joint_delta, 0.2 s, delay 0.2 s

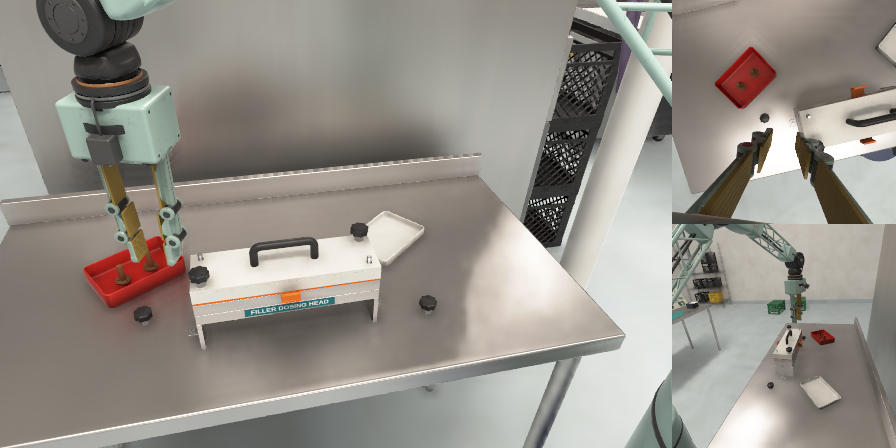R joints 29 41 80 0 61 83, 801 -424 1037, -1 1 -100, -93 37 2, 45. Torso joints 80. Base. Camera 674 234 1505, -19 -80 -57, -97 23 1

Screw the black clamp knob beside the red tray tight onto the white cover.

R501574439496480169500 B500500500
